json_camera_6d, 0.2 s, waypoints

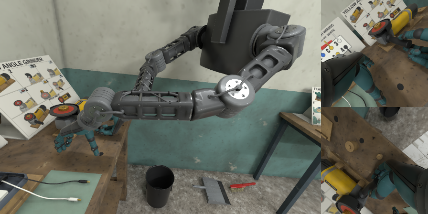R -278 71 642, -100 1 2, 2 83 56, 34, tips 15 22 124, 24 71 125, 6 71 125, -10 40 66. L -272 143 511, -9 90 42, 97 18 -17, 96, tips 15 12 123, 21 -106 124, 4 -106 125, -13 -107 122. Base. Camera 427, 10 -90 -43
{"right": {"position": [-0.278, 0.071, 0.642], "rotation": [0.007, -0.556, 0.831, 0.022, 0.831, 0.556], "gripper": 0.034, "thumb": [0.015, 0.022, 0.124], "index": [0.024, 0.071, 0.125], "middle": [0.006, 0.071, 0.125], "ring": [-0.010, 0.040, 0.066]}, "left": {"position": [-0.272, 0.143, 0.511], "rotation": [0.226, -0.395, 0.890, 0.969, 0.180, -0.166], "gripper": 0.096, "thumb": [0.015, 0.012, 0.123], "index": [0.021, -0.106, 0.124], "middle": [0.004, -0.106, 0.125], "ring": [-0.013, -0.107, 0.122]}, "base": [0.000, 0.000, 0.000]}

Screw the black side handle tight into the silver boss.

{"right": {"position": [-0.277, 0.072, 0.642], "rotation": [0.007, -0.551, 0.835, 0.016, 0.835, 0.550], "gripper": 0.025, "thumb": [0.015, 0.026, 0.124], "index": [0.024, 0.067, 0.125], "middle": [0.007, 0.066, 0.125], "ring": [-0.010, 0.040, 0.065]}, "left": {"position": [-0.272, 0.143, 0.510], "rotation": [0.226, -0.395, 0.890, 0.969, 0.180, -0.166], "gripper": 0.096, "thumb": [0.015, 0.012, 0.123], "index": [0.021, -0.106, 0.124], "middle": [0.004, -0.106, 0.125], "ring": [-0.013, -0.107, 0.122]}, "base": [0.000, 0.000, 0.000]}
